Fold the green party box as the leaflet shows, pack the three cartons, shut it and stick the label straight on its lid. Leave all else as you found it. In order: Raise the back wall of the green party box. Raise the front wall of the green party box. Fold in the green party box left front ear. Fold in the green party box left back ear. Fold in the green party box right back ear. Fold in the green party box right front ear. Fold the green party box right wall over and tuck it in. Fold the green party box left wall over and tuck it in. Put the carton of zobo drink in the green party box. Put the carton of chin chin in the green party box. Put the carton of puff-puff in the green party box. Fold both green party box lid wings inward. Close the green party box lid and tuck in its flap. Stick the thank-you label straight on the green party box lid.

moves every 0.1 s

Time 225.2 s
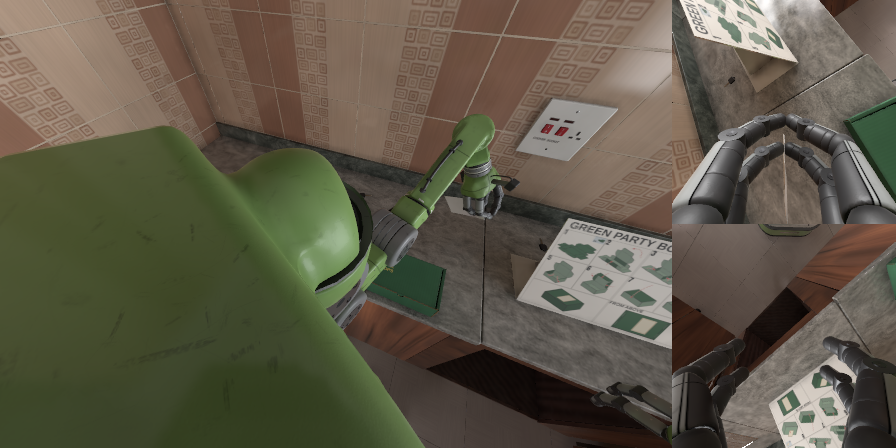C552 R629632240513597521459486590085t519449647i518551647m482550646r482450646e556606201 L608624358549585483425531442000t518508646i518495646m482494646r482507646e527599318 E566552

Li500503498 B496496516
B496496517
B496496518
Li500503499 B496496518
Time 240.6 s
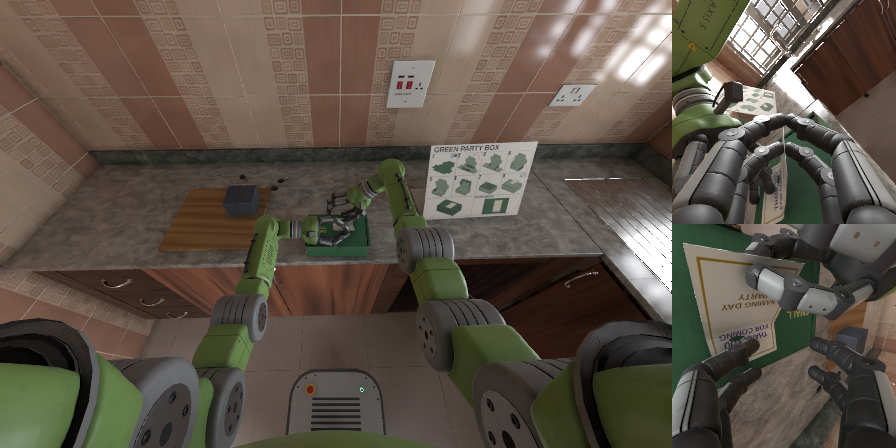C552 R501663390433575500425433500053t519467646i518536646m482536646r482466646e546603313 L508657365598516509494573432000t518508646i518495646m482494646r482507646e449627284 E500552

hold
Rt500496501r500497500
Rt500495501r500496500
R499504497t500494501
Rt500493502r500495501 L500498499t500499499i500502499m500503499r500497499
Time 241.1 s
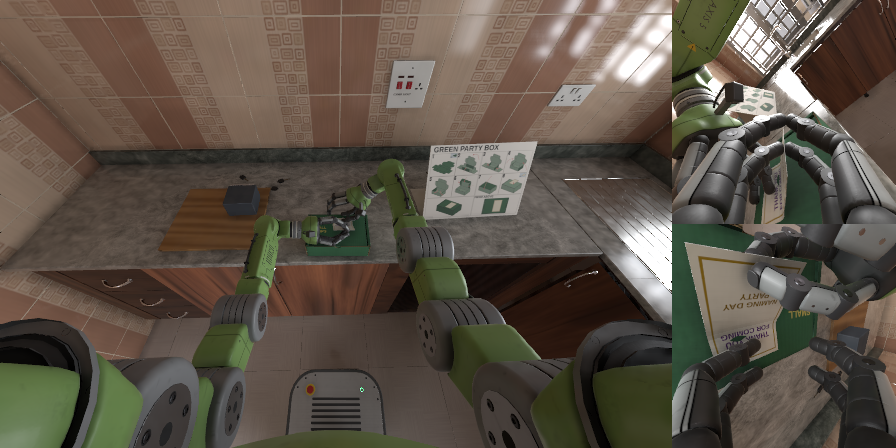C552 R501663390434575501425434500052t519468646i518536646m482536646r482467646e546603313 L508657365598516509494573432000t518508646i518495646m482494646r482507646e449627285 E500552

Rr500494501 L500496499t500503500i500497500m500498500r500502500
Rt500492502 L500495499t500506500i500491500m500492500r500508500
Rt500491502r500494501 L500494498t500507501i500489501m500490501r500509501
Rt499490501r500493500 L500495495r500508501
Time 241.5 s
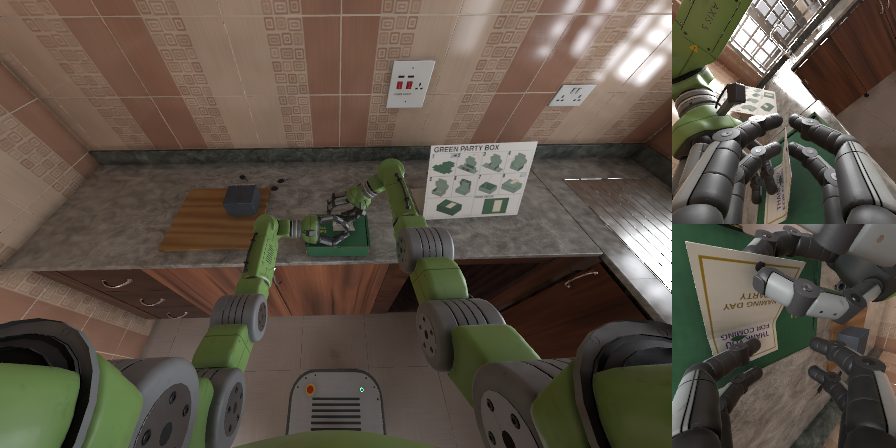C552 R501663390434575500425434500052t519468646i518536646m482536646r482466646e546603313 L508656365598516509494573432009t518513646i518489646m482488646r482513646e449627284 E500552

L500495490t500502500i500496500r500506500
R499505497500500501500t499490501r500493501 L501497485i500499500m500499500r500503500
Rr500493501 L501497482
Rt500490501 L502498479
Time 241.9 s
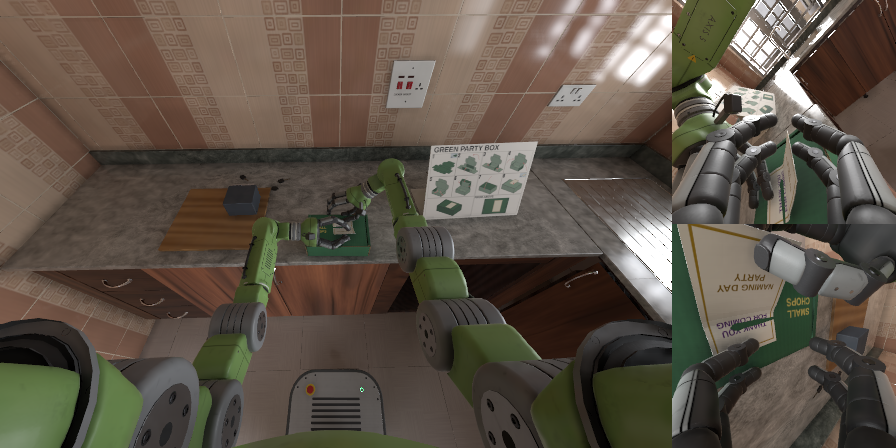C552 R501662390434575500425434500054t518465646i518536646m482536646r482465646e546603313 L508654361598516509494574433015t518515646i518485647m482484647r482517646e449628279 E500552

Rt500490501r500493501 L501498476m500501500r500498500
Rt500490501 L501497475
L501495474
Rt500489501 L502496479
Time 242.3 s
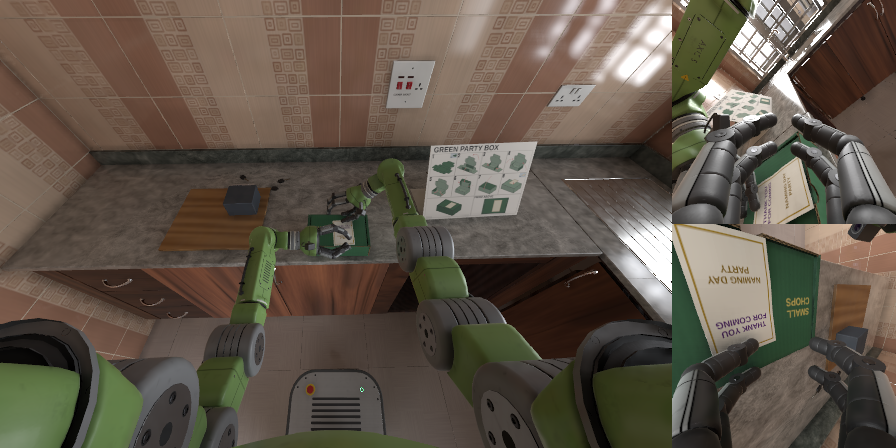C552 R501662390433575501425433500054t518465646i518536646m482536646r482464646e546603314 L508653351598516509494573432015t518515646i518485647m482485647r482516646e450631269 E500552

L501497489
R500506497
L500500500
Rt500489501
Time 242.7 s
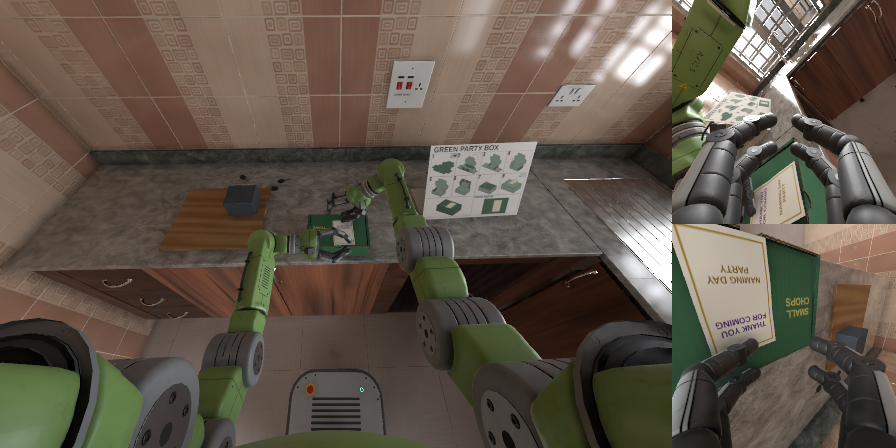C552 R501662390433575501425433500055t518465646i518536646m482536646r482464646e546603314 L508652348598516509494573432015t518515646i518485647m482485647r482515646e450631267 E500552

R500506498 L489498498500501500500t500506500i500494500m500494500r500506500
R501506501500501501500 L469492496500502500500t500511500i500489500m500488500r500511500
R501506503500502501500 L454489495500503500500t500516500i500484500m500483500r500516500
R501505505500503500500r500493501 L449488495500504500500t500517500i500482500m500481500r500518500
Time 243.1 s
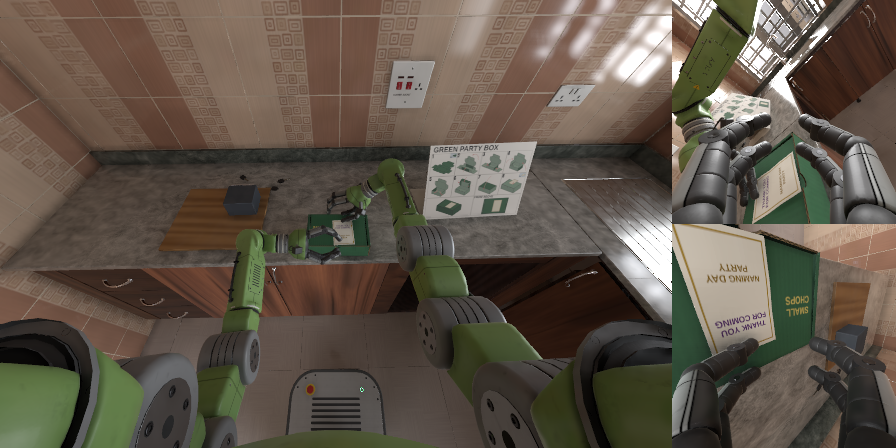C552 R501662392433574502426433501055t519465646i518536646m482536646r482464646e546603315 L498650347598516507493573432034t518526646i518476647m482475647r482524646e447630267 E500552

R502505506500503500500t500488500 L450488499502506502500
R502505506500502500500t500488501 L451488504506508506500t500507500r500508500
R502505504500502500500r500496501 L450487509511511509500
Rt499488501r500499500 L448486513513513511500
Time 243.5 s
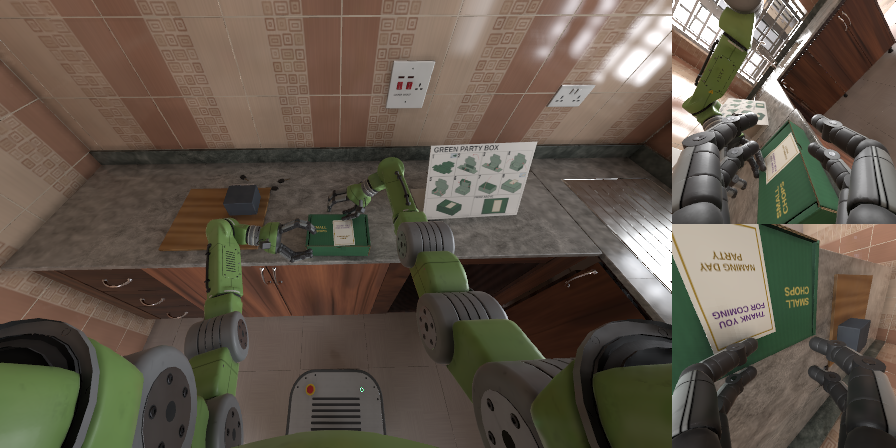C552 R502662394434575504425434504055t519465646i518536646m482536646r482459648e547602316 L477645347598522499482578440059t518538646i518463647m482462647r482537646e441625275 E500552

Rr500504499 L457488511511511509500i500499500e478469535
Rr500505499e501502501 L477493506506506506500e488478519
Rt498488501r500504499
hold
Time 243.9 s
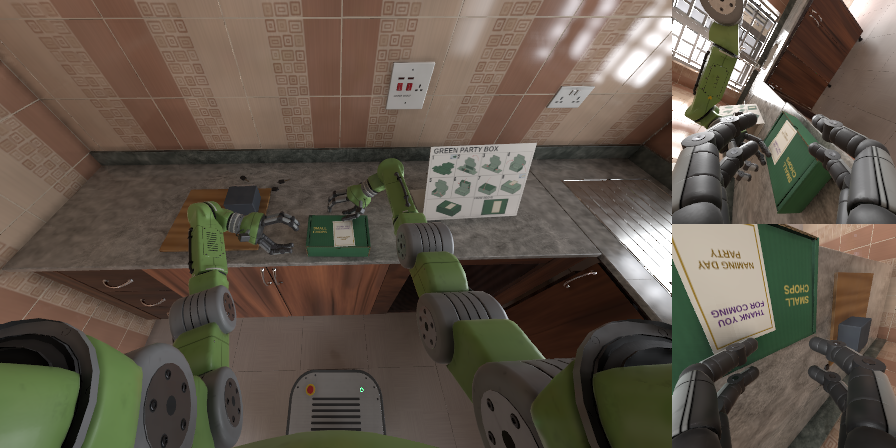C552 R502663394434575504425434505055t519464646i518536646m482536646r482462647e547602315 L466644350595531492469581450060t518538647i518462647m482462647r482538647e435617284 E500552

R501505499
Rr500501500
hold
Rt499489501
hold
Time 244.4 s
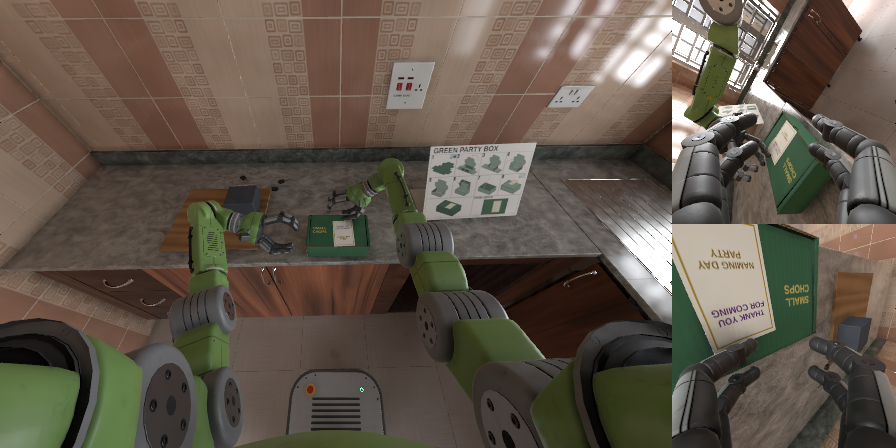C552 R502663394434575504425434505055t518465646i518536646m482536646r482464646e547602316 L466644350595531492469581450060t518538647i518462647m482462647r482538647e435617284 E500552

L500500501
hold
Rt499489502
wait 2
R499499495501496501500
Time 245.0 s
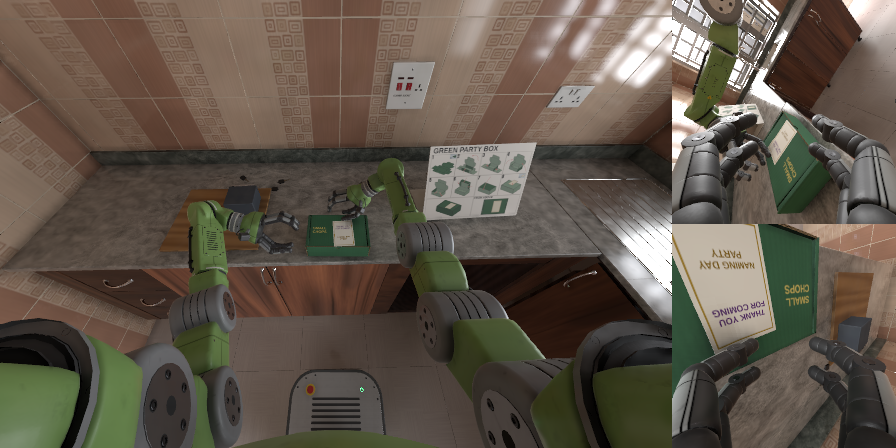C552 R502663394434575504425434505054t518465647i518536646m482536646r482464646e547602316 L466644350595531492469581450060t518538647i518462647m482462647r482538647e435617284 E500552

R498495491501494501500t499489501
R498499488
R498505486500498500500t500495500
R499508483t500497500 L501499497
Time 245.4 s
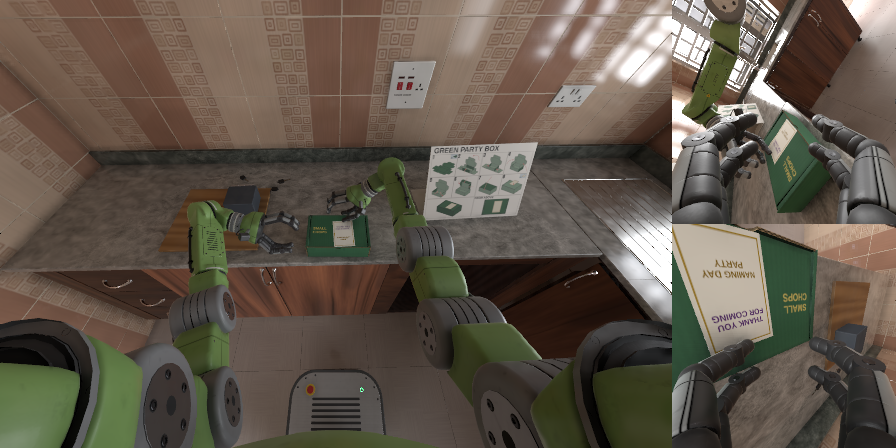C552 R501662390434575501425434501059t517460647i518536646m482536646r482464646e547604312 L466644350595531492469581450060t518538647i518462647m482462647r482538647e435617283 E500552

R500509481t501497500
R500508479
R501506477t501494501
R501505476
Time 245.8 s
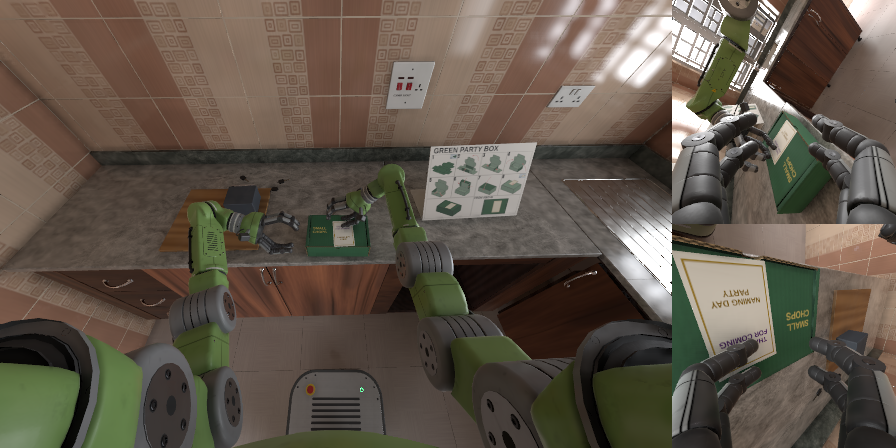C552 R501663384434575501425434500055t518465646i518536646m482536646r482464646e547609306 L466644350595531492469581450060t518538647i518462647m482462647r482538647e435617284 E500552

R501505475t501493501
R501505475
R501505475t502493501
R501505476r500498501
